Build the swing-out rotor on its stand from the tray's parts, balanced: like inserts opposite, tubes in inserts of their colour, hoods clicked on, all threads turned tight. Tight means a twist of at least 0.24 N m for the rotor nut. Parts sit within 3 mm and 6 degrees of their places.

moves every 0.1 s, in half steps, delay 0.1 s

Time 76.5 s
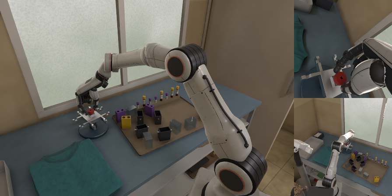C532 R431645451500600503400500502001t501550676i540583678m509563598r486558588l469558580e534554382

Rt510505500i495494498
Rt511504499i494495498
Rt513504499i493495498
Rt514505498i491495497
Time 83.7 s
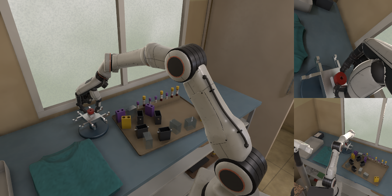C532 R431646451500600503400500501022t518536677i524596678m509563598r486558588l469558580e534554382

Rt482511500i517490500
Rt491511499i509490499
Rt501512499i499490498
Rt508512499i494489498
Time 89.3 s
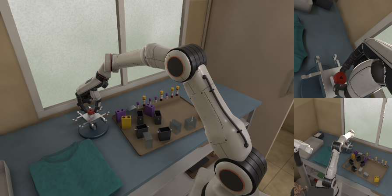C532 R431646451500600503400500501019t521538677i522595678m509563598r486558588l469558580e534554383

Rt488500500i511500500
Rt481506500i518494500
Rt481510500i518490500
Rt488511499i510490499
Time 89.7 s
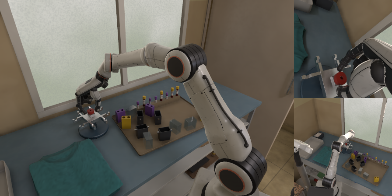C532 R431646451500600503400500501017t506540677i537593679m509563598r486558588l469558580e534554383

Rt499511499i501490498
Rt507512499i494489498
Rt509511499i493489497
Rt509506500i495494499
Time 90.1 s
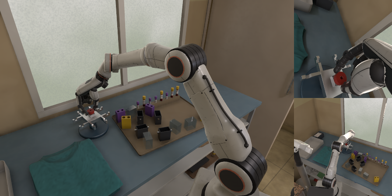C532 R431646451500600503400500502001t501551676i540582678m509563598r486558588l469558580e534554383

Rt510505500i495495498
Rt512504500i494495498
Rt513504498i493495497
Rt514505498i492495497
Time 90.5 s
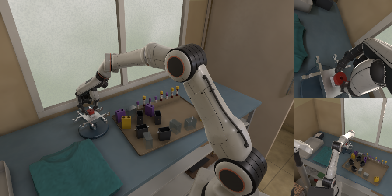C532 R431646451500600503400500501006t506547677i536586678m509563598r486558588l469558580e534554383

Rt515506497i491494497
Rt514508497i491493497
Rt513509497i493492497
Ri496491497
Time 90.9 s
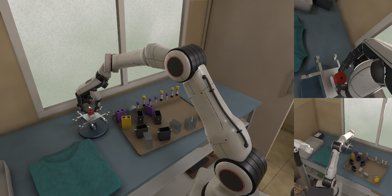C532 R431646451500600503400500501013t516542676i525591678m509563598r486558588l469558580e534554383

Rt504498500i497503500
Rt502495500i498506500
Rt500495500i501505500
R501498498t492498500i508502500
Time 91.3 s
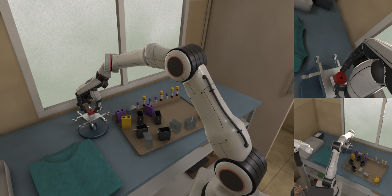C532 R431646451500600503400500501019t521538676i521595678m509563598r486558588l469558580e534554383

Rt484503500i516496500
Rt480509500i519491500
Rt485511500i514490500
Rt495511500i505490500
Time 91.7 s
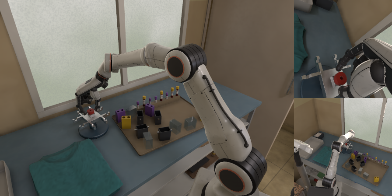C532 R431646451500600503400500501013t502542677i540590678m509563598r486558588l469558580e534554383

Rt505512499i497489498
Rt509512499i493488497
Rt510507500i494493498
Rt510505500
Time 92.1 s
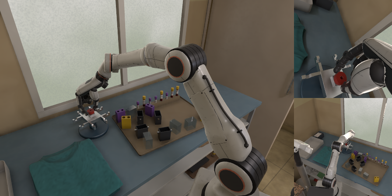C532 R431646451500600503400500502001t501550677i540583678m509563598r486558588l469558580e534554383

Rt511505500i494495498
Rt513504499i493495497
Rt514505498i491495497
Rt515506498i491494497
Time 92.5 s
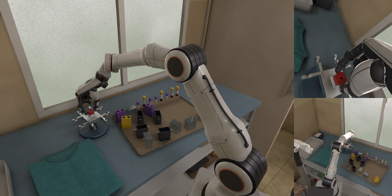C532 R431646451500600503400500501009t506545677i535588678m509563598r486558588l469558580e534554383

Rt515508497i491493497
Rt514510497i492491497
Rt512511497i494490497
Rt506499500i496501500
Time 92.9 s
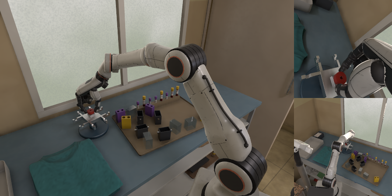C532 R431646451500600503400500501015t517541677i524592678m509563598r486558588l469558580e534554383

Rt503496500i499504500
Rt500495500i500505500
Rt495497500i505503500
Rt487501500i513499500
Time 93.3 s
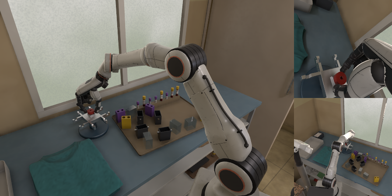C532 R431646451500600503400500501022t520536677i523597678m509563598r486558588l469558580e534554383

Rt481507500i519493500
Rt482511500i517490500
Rt490511499i508490499
Rt501511499i499489498
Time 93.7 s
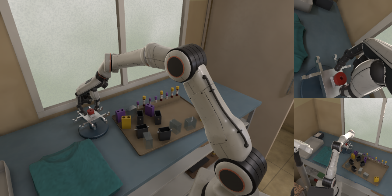C532 R431646451500600503400500501011t500544677i543589679m509563598r486558588l469558580e534554383

Rt508512499i494488497
Rt511507500i494491498
Ri495494498
Rt511505500i495495498
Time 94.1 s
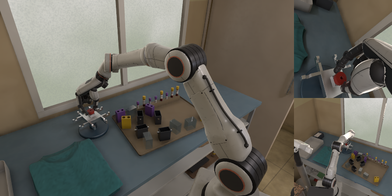C532 R431646451500600503400500501002t503549677i540583678m509563598r486558588l469558580e534554383

Rt511505499i494495498
Rt512505498i492495497
Rt514505498i491495497
Rt514507497i491494497
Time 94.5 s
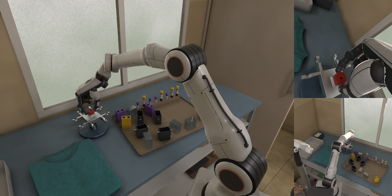C532 R431646451500600503400500501009t509544677i533588678m509563598r486558588l469558580e534554383

Rt514508497i492493497
Rt512510497i493491497
Rt506498500i494502500
Rt503497500i497504500
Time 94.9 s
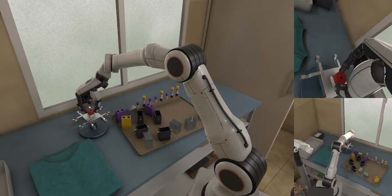C532 R431646451500600503400500501014t519542676i523591678m509563598r486558588l469558580e534554383

Rt502495500i499506500
R501498498t499496500i503504500
Rt490499500i510501500
Rt482505500i517495500
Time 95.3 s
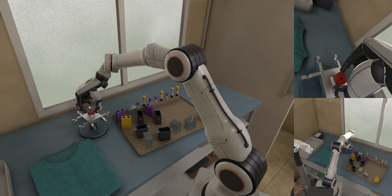C532 R431646451500600503400500501022t518536677i525596678m509563598r486558588l469558580e534554383

Rt480510500i519491500
Rt487511500i512490500
Rt498511499i503490499
Rt506511499i495489498
